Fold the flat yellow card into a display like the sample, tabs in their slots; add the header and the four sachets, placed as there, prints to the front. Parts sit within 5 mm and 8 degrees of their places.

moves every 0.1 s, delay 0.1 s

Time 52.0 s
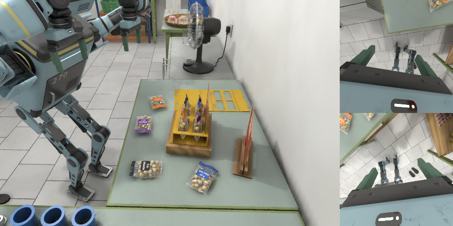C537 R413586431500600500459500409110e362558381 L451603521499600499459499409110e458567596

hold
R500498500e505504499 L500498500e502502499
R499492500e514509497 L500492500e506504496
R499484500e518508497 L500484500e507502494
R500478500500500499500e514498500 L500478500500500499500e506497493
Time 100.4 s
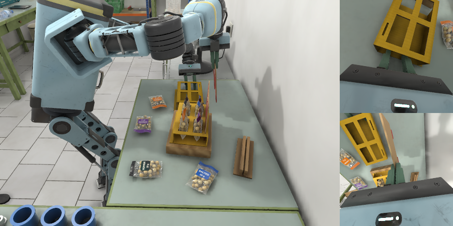C537 R539603463514599499599486491002e496549397 L525650496506570428400501492030e453602568

R474504525500497500500e505497510
R483503516500498500500e503497507
R493502507
R499501502
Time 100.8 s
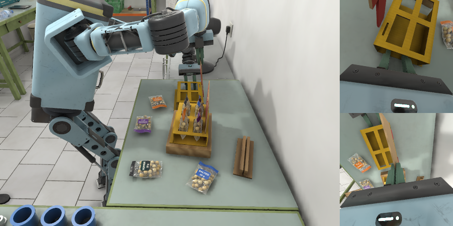C537 R530604472514599499599486494002e497548400 L525650496506569428400501492030e453602568

hold
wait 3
R501502499
R502505498500499501500
R502507498
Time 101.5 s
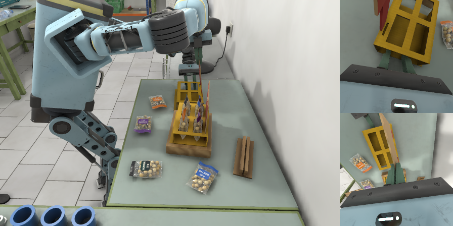C537 R529604472514599499599486495002e497548400 L525650496506569428400501492030e452602568

R502506498
hold
hold
R501501500
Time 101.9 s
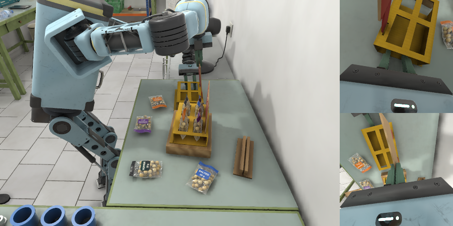C537 R529606472513599499599487495002e497549400 L525650496506569428400501492030e452602568

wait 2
R501502499
R500503499501500499500
R499504500
R498503500
R498504501
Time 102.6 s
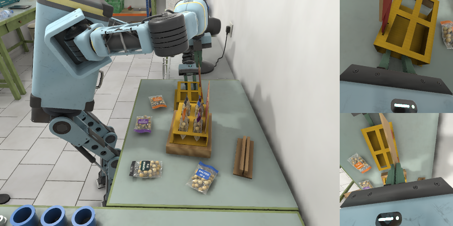C537 R529607471515599500599485495002e497549399 L525650496506569428400501492030e453602568

R497503501
R497503501
R496502500
R497502500501501502500
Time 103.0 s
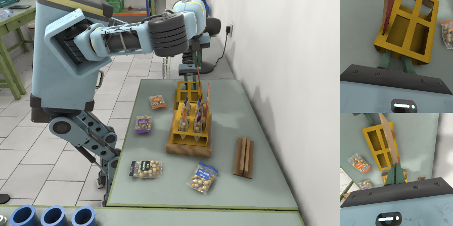C537 R527607472516599499599484495002e497549398 L525650496506569428400501492030e452602568

R498503501500502502500
R499503501500502502500
R500502501500503503500
R503502501500502505500 L499511501
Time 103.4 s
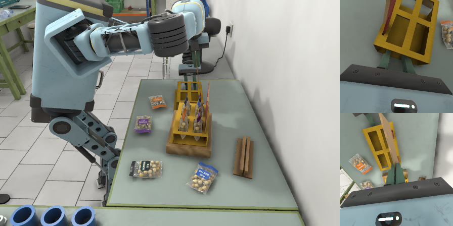C537 R527607472516599500598484493002e497549398 L525650496506569428400501492030e453602568

R506502500500501507500
R508502499501499508500
R509502499501499508500
R510502499501499508500
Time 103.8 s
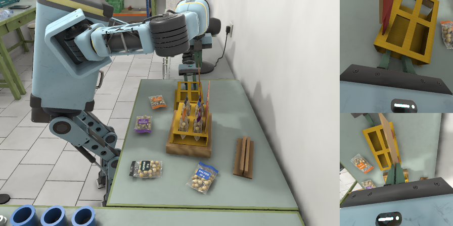C537 R529607471508600500599492493002e498550400 L525650496506570428400501493030e453602568

R510502500500499507500
R507502500500500505500
hold
hold
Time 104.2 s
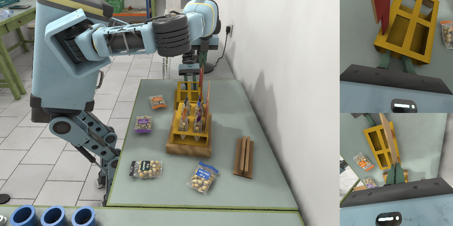C537 R533608471500600500600500493002e499551402 L525650496506570428400501493030e452602568

hold
R501504500
R501507500
R501512500
